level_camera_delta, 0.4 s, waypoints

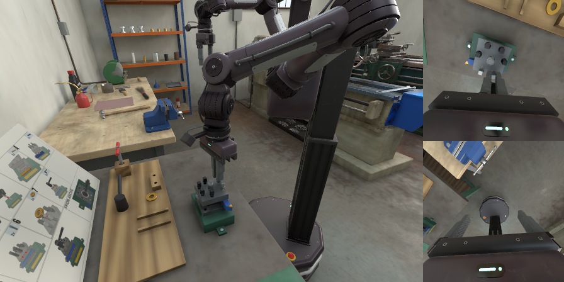R -30 123 1052, 0 100 0, 34 0 94, 110. L 6 361 472, 0 100 0, -53 0 85, 9. Base. Camera 481, -2 47 88, 100 3 0

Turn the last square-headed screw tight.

R500500500500500500500 L500500500500609500491 B500500500
